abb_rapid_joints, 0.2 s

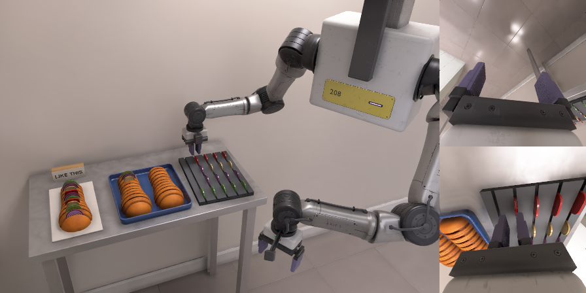R joints -34 25 42 104 39 -90 88, 148 -586 75, 0 0 -100, -88 47 0, 17. L joints 36 10 -62 87 36 -97 60, 449 -2 106, 0 0 -100, 0 -100 0, 94. Torso joints 561. Camera 1164 311 917, -68 -51 -52, -62 78 4
T_ROB_R: MoveAbsJ [-33.8,24.6,42.2,103.9,39.2,-90.2,88.4], vmax, fine, tool0;
T_ROB_R: g_MoveTo 16.7;
T_ROB_L: MoveAbsJ [35.8,9.6,-61.5,87.4,35.8,-97.1,59.9], vmax, fine, tool0;
T_ROB_L: g_MoveTo 94.0;
Set_torso [561.0];

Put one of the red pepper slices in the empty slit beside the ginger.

T_ROB_R: MoveAbsJ [-34.0,22.8,43.2,104.1,38.4,-90.0,90.7], vmax, fine, tool0;
T_ROB_L: MoveAbsJ [35.8,9.6,-61.6,87.4,35.7,-97.1,59.9], vmax, fine, tool0;
